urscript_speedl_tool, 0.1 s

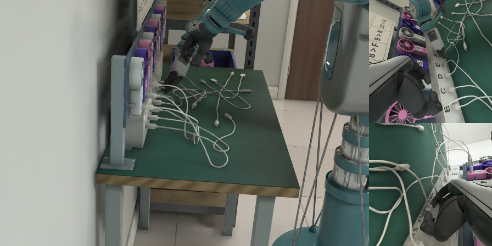R -31 564 1593, -55 84 2, -4 0 -100, 5, tips 18 33 106, 18 61 108, 7 46 62. L 34 414 1385, -37 92 -15, 37 0 -93, 11, tips 17 -28 106, 18 -65 108, 6 -44 74. Base. Camera 605, 2 39 92, 100 -6 0

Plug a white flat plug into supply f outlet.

speedl(in_tool([0.000, 0.000, 0.000, 0.00, 0.00, 0.00]), a=5) # right
rq_move(255) # right
set_thumb([0.000, 0.000, 0.000]) # right
set_index([0.000, 0.000, 0.000]) # right
set_middle([0.000, 0.000, 0.000]) # right
speedl(in_tool([0.000, 0.000, 0.000, 0.00, 0.00, 0.00]), a=5) # left
rq_move(225) # left
set_thumb([0.000, 0.000, 0.000]) # left
set_index([0.000, 0.000, 0.000]) # left
set_middle([0.000, 0.000, 0.000]) # left
set_base([0.000, 0.000, 0.00])
